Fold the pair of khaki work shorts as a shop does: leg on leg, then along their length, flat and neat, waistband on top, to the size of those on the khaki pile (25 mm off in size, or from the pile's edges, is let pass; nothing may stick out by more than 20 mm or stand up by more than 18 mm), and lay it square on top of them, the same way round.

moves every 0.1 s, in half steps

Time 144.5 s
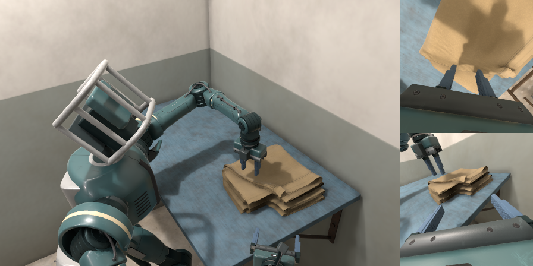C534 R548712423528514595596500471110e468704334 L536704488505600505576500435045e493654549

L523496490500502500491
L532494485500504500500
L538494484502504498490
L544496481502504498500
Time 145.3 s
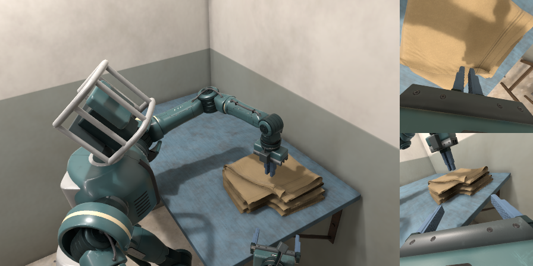C534 R548712423528514595596500471110e468704334 L554702481506600506571500430010e501653536

L568508479502510498497e527500443
L570512481502510498500
L564516484502508498495
L546522487502506498500
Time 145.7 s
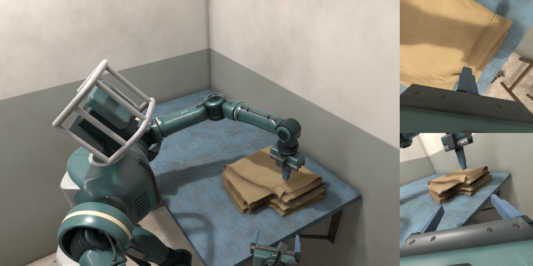C534 R548712423528514595596500471110e468704334 L567705477507600507567501425000e507655524

L527526492502506498500
L514530496
L506538499
L504540499
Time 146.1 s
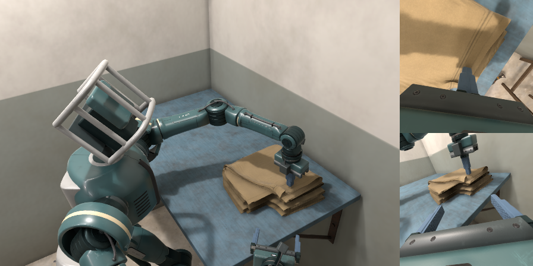C534 R548712423528514595596500471110e468704334 L570712476508599507565500424000e508658521

L500536500
L500522500
hold
hold
hold
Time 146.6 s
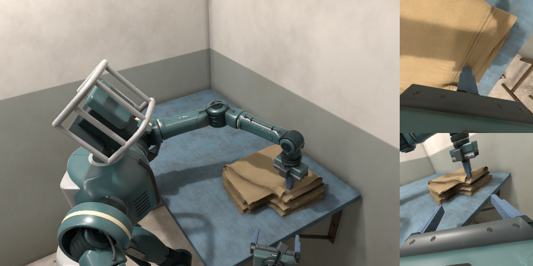C534 R548712423528514595596500471110e468704334 L570715476508599507565500424000e508660521

L498504498
L497504496
L495504493
L490504489
L488504486
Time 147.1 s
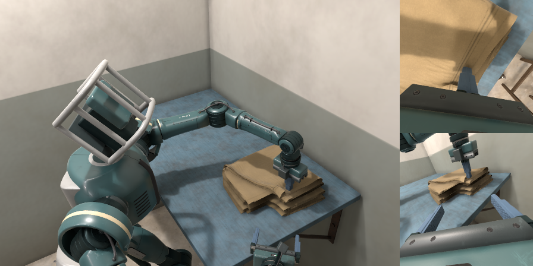C534 R548712423528514595596500471110e468704334 L569715475508599507565500424000e508660521

L487504484
L487504484
L488504486e500494498
L490504487
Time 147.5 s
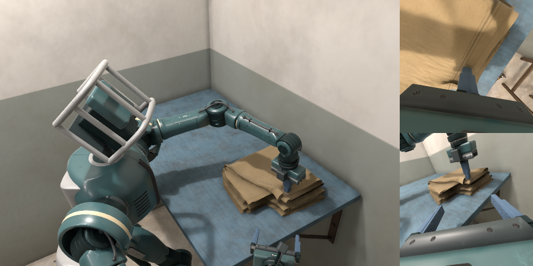C534 R548712423528514595596500471110e468704334 L567715472509599507565500424000e508660521

L492504489
hold
L495504495
hold
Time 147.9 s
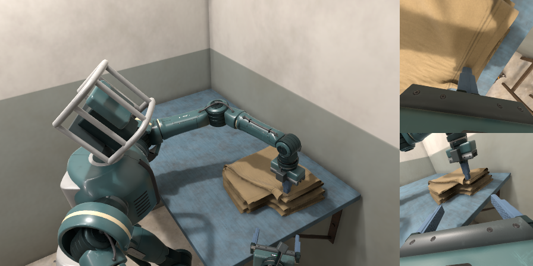C534 R548712423528514595596500471110e468704334 L566715471508599507565500424000e508659521

hold
hold
L498494498
L500482500
L500468500
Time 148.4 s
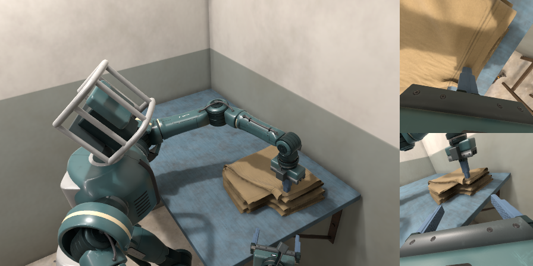C534 R548712423528514595596500471110e468704334 L566713471508599507565500424000e508659520

L498462500
L494458499
L488458498
L479462495
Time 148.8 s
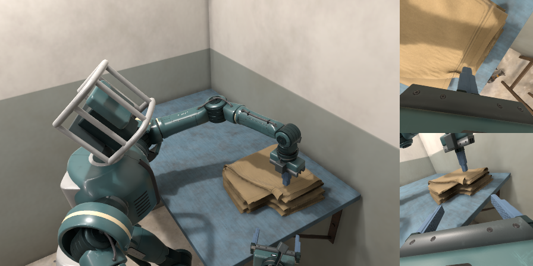C534 R548712423528514595596500471110e468704334 L564704471508599507565500424000e508655521

L473466494
L473472494
L477480494e493480507
L485490496e495488505
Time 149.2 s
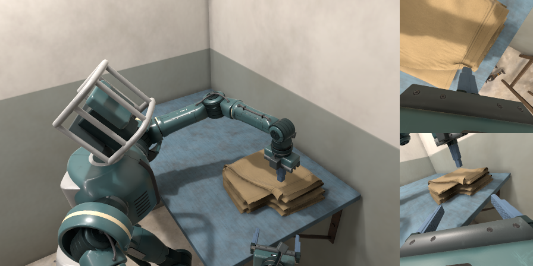C534 R548712423528514595596500471110e468704334 L559699470508599507565500424000e506652523

Le498496502
hold
hold
L507510503
